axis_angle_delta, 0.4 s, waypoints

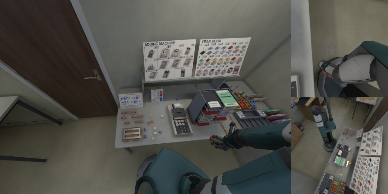R 389 -38 199, 3 60 -80, -3 -80 -60, 0, tips 54 48 116, 20 48 121, 5 37 105. Base. Camera -3 219 910, 46 36 -81, 62 -79 0

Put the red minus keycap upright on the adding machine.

position: 0.1 -0.1 0.0; thumb: -0.1 0.0 0.0; index: 0.0 0.0 0.0; middle: 0.0 0.0 0.0
base: -2.3 -0.2 10.0
